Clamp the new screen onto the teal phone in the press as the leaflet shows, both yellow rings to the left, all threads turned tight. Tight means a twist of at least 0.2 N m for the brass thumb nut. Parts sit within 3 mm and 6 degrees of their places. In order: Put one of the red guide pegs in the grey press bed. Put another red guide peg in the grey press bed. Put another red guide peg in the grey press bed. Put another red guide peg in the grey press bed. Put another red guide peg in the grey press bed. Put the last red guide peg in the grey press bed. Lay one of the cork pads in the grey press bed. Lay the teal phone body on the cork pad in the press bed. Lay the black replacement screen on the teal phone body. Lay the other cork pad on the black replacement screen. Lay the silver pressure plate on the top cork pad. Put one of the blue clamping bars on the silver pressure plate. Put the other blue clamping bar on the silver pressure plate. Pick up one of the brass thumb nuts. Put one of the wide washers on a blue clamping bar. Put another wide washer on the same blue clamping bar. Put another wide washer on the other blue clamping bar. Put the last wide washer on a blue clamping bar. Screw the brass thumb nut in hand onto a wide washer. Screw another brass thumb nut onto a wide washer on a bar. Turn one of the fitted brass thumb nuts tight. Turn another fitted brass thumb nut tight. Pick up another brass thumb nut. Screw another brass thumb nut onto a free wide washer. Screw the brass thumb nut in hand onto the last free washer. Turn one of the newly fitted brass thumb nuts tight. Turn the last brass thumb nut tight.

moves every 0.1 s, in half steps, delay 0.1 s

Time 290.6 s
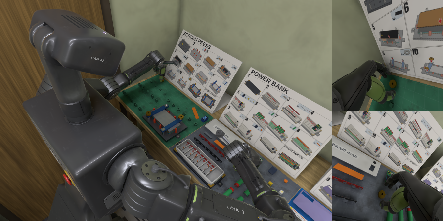C545 R581701377500600502588499548043t515518625i524576626m506576625r490540566l479539560e566631290 L497701525500600501489501401043t515482624i524424625m506424625r490460566l479461559e437660448

hold
hold
R496514500t500512500i499487500m500488500 L499512497t500488500i500511500m500511500
R495528502 L499526497
R495526502t500512500i500491500m500488500 L499526497t500488500i499512500m500512500
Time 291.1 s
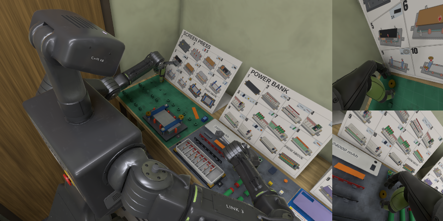C545 R581704377500600501588500548031t515523625i524570626m507570626r490540566l479539560e566632290 L497703525500600501489501401032t514476625i524429625m506430625r490460566l479461559e437660448

R497514501t500505499i500497499m500498499r500500499 L498516499t501497500i499501500m500501500
R498506499t501508497i500496498m500497498r500500497l500500498 L498506499t501495498i499502499m500502499r500499498l500500498
Rt501511496i499494498m499495497 Lt501490497i499503499m500503498r500500497l501500497
Rt501510497r500500497l501500497 Lt501491497r500500497
R498498499t500507499i499496500m500495499r500500497 Li500505499m500505499r500500497l501499497
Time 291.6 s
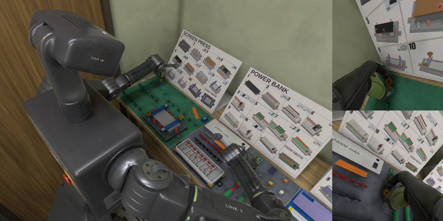C545 R581707378500600502588499548018t516531624i524562625m506565625r490540564l479539558e565634291 L497706525500600501489501401019t515469624i523435625m506435625r490460564l479461557e437661447

Rt500505499i500498499m500496499r500500497l501501497 Lt500492498i500506499r500500497
Ri500498499m500497499r500500497 Lr500500497l500500498
Rr500500497l500500498 Lr500500497l500500498
R498496499l500500498 L497496496
R498476499 L498476490498504499500r500499497l500499498
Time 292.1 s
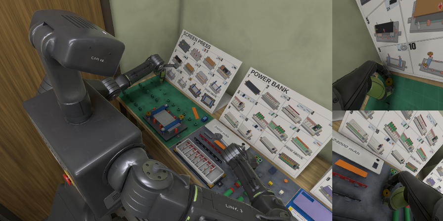C545 R580707378500600502588499548018t515530624i524562625m506564625r490540559l479540554e565634291 L497706525500600501489501401019t515469624i524436625m506436625r490460559l479460554e437661447

R498454499m500496499r500501498l500501498 L501456478498512499500t501490497i499506498m500505498l500499498
R498442499 L504452450501528498500
R496440498498500499500 L505462423500542500500r499499499l500499499
R493438501498498499500i499497500r499501499l500501499 L506470408500550500500
R486440506500490500500e505474496 L508474404500552500500
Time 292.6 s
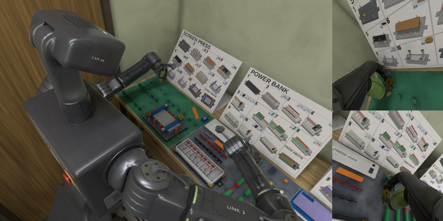C545 R580694378500600501588499548018t515530624i524562625m506564625r491541557l479541552e566630289 L498697512500600501465501406018t515470624i524436625m506437625r490459557l478459551e429665445

R457458522500472500500e506478506 L509474403500552500500t500490498r500499499
R427476538500452500500 L509474403498552499500
R411490548499440502500 L509474403497554501500
R406494550500436500500t499507498i500497499r500501500 L509474405497554501500
R406496550500436500500 L509474405498554499500
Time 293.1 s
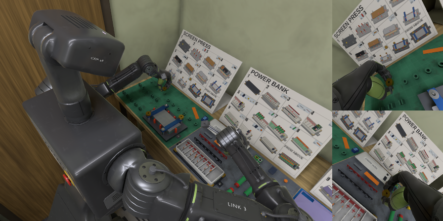C545 R564686387500600501563499578018t515530624i523562625m506564625r490542556l478541551e567626292 L501691486500600501425501434018t514470624i524436625m506437625r490458556l478459551e417670442

R406496550500436500500 L508476404500552500500
R406494550502436501500e508496549 L508480409500548500500
R406494550502436501500e507492560 L508490421498544499500
R407494548500436500500t500508498r500501499e505490568 L504510450498528499500
R406496550500436500500t501509498i499496499m500495499 L501526480498512499500
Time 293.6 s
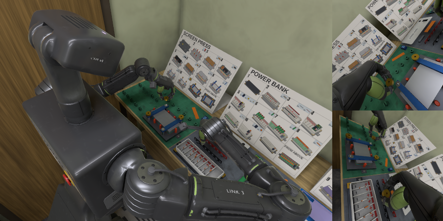C545 R538685400500600501507499600018t514530624i524562625m506564625r490542557l478541551e569626305 L503687463501600501404501473018t514470624i524436625m506437625r490458556l478459551e412670442

R406496550500438500500t501510497m500495498 L500520496
R406496550499436502500i499495499m500494498
R407494548502436501500
R407494548502438501500t500510498 L499498497
R413500544500442500500
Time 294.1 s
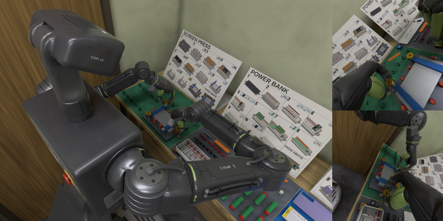C545 R512685414500600501449499586017t515531624i523562625m506564625r490543556l478541551e567625328 L503691462501600501403501475018t514470624i524436625m506437625r490458556l478459551e411672441

R423506538500448500500
R452520522502466501500
R480532508502484501500e484522521 Lt502489497i499505499r500499500
R496524498t501509497i500496498e494510506
Rt501507499i500497499m500496499
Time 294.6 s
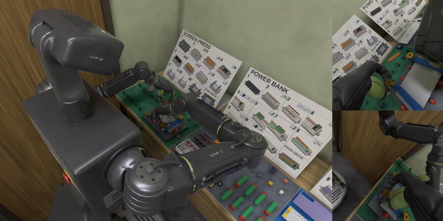C545 R498690422500600500424500565017t514530624i523561625m506564625r490543556l478541551e560628345 L503691462501600500403501475018t515470624i524436625m506437625r490457556l478459551e411672440

Rt501507498
hold
Rt500507498
hold
hold
hold
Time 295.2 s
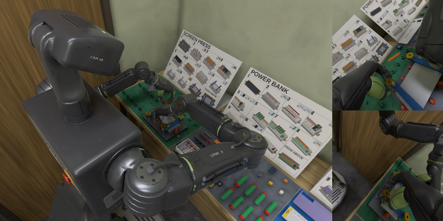C545 R499690422499600501424499565018t515530624i524562625m506565626r490543556l478541551e560628345 L503691462501600501403501475018t515469624i524436625m506437625r490457556l478459551e411672440

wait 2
L499496497
R500498496
hold
Lt500490497
L502496496
hold
L499498497
R498500495504500500500 L498500499497500496500
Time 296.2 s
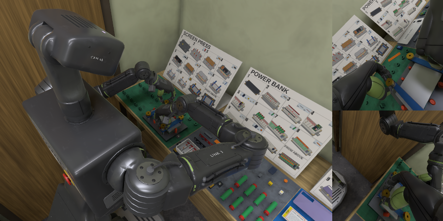C545 R499690422499600500424499565018t515530624i524562625m506565626r490543556l478541551e560628345 L503690461501600501403501475018t515469624i524436625m506436625r490457556l478459551e411672441

R497502494507500499500 L496502500495500493500t500494499i500504499m500503499
R498504495506500501500 L496502498
R499504497 L499502497
R499504497 L501504498
R499504497 L501506498
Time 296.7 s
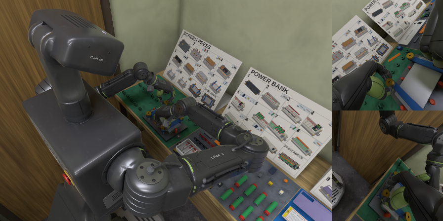C545 R499692421499600504424496565018t515530624i524562625m506565626r490543556l478541551e560630344 L503692462504600498403504475019t514470624i524436625m506436625r490457556l478459551e409672440

R499504497501504498500 L499504497500504500500
R499502497501510498500 L499504497500508500500t501492498
R501500498500518500500 L501500498500518500500
R501502498500528500500 L501498498500528500500
R501500498500532500500t502507499m500495498 L499498497500532500500i499504499
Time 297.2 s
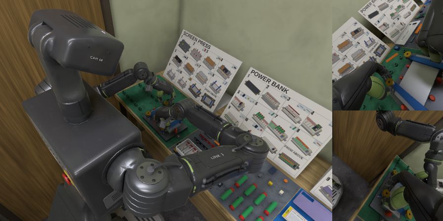C545 R498693421500600504431497572018t514530624i524561625m506564626r490543556l478541551e560630343 L503693462504600498401504485018t515470624i524436625m506437625r490457556l478459551e409672440

R501500498500530500500t502508498i499496499m500494498 L499498497500530500500
R501500498500520500500t502509498 L501498498498520499500i499505499
Rt501508498
Rt501510498
Rt501511497i499495498
